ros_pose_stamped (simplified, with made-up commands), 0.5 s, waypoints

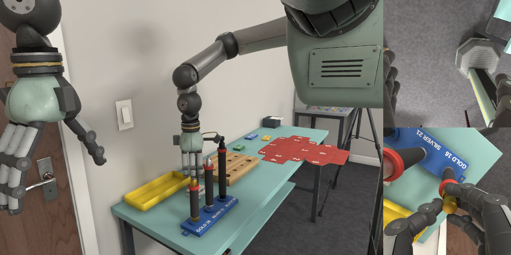R 437 -37 167, 0 0 -100, -49 87 0, 14, tips 0 -13 144, 23 6 144, 0 18 148, -23 5 144. L 407 421 368, 1 0 -100, 0 -100 0, 126, tips 0 76 145, 23 -74 147, 0 -74 147, -23 -74 147. Base. Camera 60 623 524, 48 -84 -26, -87 -48 -4
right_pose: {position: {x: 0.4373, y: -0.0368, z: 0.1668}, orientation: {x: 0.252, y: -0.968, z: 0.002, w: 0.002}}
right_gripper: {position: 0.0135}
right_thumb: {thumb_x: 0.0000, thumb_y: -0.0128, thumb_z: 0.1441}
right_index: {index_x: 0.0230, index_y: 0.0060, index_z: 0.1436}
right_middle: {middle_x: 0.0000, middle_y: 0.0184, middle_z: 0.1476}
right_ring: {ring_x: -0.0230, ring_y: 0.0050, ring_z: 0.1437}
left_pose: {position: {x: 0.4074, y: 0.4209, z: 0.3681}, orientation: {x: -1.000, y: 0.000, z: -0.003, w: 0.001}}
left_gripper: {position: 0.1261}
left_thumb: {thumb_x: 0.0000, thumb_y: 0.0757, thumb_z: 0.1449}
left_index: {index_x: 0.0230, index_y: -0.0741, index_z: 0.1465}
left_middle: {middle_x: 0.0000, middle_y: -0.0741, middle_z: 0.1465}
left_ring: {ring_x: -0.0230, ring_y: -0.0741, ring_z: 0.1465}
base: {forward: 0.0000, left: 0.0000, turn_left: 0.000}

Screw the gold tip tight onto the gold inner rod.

right_pose: {position: {x: 0.4349, y: -0.0367, z: 0.1664}, orientation: {x: -0.306, y: -0.952, z: 0.003, w: -0.001}}
right_gripper: {position: 0.0002}
right_thumb: {thumb_x: 0.0000, thumb_y: -0.0002, thumb_z: 0.1379}
right_index: {index_x: 0.0230, index_y: 0.0054, index_z: 0.1436}
right_middle: {middle_x: 0.0000, middle_y: 0.0000, middle_z: 0.1416}
right_ring: {ring_x: -0.0230, ring_y: 0.0047, ring_z: 0.1438}
left_pose: {position: {x: 0.4072, y: 0.4201, z: 0.3679}, orientation: {x: -1.000, y: 0.000, z: 0.000, w: 0.000}}
base: {forward: -0.0001, left: 0.0006, turn_left: 0.000}
